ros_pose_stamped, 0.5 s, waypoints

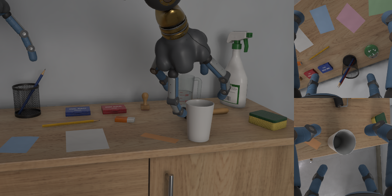R 761 -246 144, 58 -1 -81, -2 -100 0, 126, tips 0 -73 179, 72 0 179, 0 72 179, -72 0 179. L 516 221 210, 1 -4 -100, -87 49 -2, 195, tips 0 110 179, 110 0 179, 0 -110 179, -110 0 179. Camera 25 -562 329, 82 51 -26, 53 -85 1
right_pose: {position: {x: 0.7605, y: -0.2458, z: 0.1438}, orientation: {x: 0.952, y: -0.010, z: 0.305, w: 0.003}}
right_gripper: {position: 0.1259}
right_thumb: {thumb_x: 0.0000, thumb_y: -0.0733, thumb_z: 0.1792}
right_index: {index_x: 0.0721, index_y: 0.0000, index_z: 0.1791}
right_middle: {middle_x: 0.0000, middle_y: 0.0721, middle_z: 0.1791}
right_ring: {ring_x: -0.0722, ring_y: 0.0000, ring_z: 0.1791}
left_pose: {position: {x: 0.5163, y: 0.2214, z: 0.2096}, orientation: {x: 0.506, y: -0.862, z: 0.017, w: 0.006}}
left_gripper: {position: 0.1954}
left_thumb: {thumb_x: 0.0000, thumb_y: 0.1098, thumb_z: 0.1788}
left_index: {index_x: 0.1098, index_y: 0.0000, index_z: 0.1788}
left_middle: {middle_x: 0.0000, middle_y: -0.1098, middle_z: 0.1788}
left_ring: {ring_x: -0.1098, ring_y: 0.0000, ring_z: 0.1788}

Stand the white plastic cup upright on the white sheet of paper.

right_pose: {position: {x: 0.7597, y: -0.2468, z: 0.1440}, orientation: {x: 0.952, y: -0.010, z: 0.306, w: 0.003}}
right_gripper: {position: 0.1303}
right_thumb: {thumb_x: 0.0000, thumb_y: -0.0743, thumb_z: 0.1794}
right_index: {index_x: 0.0750, index_y: 0.0000, index_z: 0.1793}
right_middle: {middle_x: 0.0000, middle_y: 0.0750, middle_z: 0.1793}
right_ring: {ring_x: -0.0750, ring_y: 0.0000, ring_z: 0.1793}
left_pose: {position: {x: 0.5151, y: 0.2203, z: 0.2108}, orientation: {x: 0.506, y: -0.862, z: 0.017, w: 0.005}}
